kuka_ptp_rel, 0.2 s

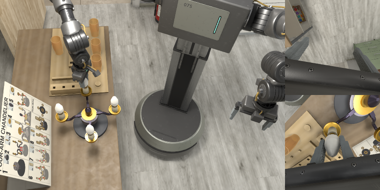R joints 104 60 -123 113 -68 -1 -133, 437 -429 203, 0 0 -100, 100 5 0, 34. L joints 133 34 -123 105 -75 32 155, 506 291 444, 0 0 -100, 0 100 0, 110. Torso joints 895. Base. Camera 1109 33 1369, -52 -13 -85, -34 94 6

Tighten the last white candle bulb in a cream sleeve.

R: PTP_REL {A1 -1.53, A2 0.53, A3 2.36, A4 -0.02, A5 -1.27, A6 -0.47, A7 23.62}
R: GRIP(28.6)
L: PTP_REL {A1 0.01, A2 -0.05, A3 0.03, A4 0.02, A5 0.00, A6 0.01, A7 0.07}
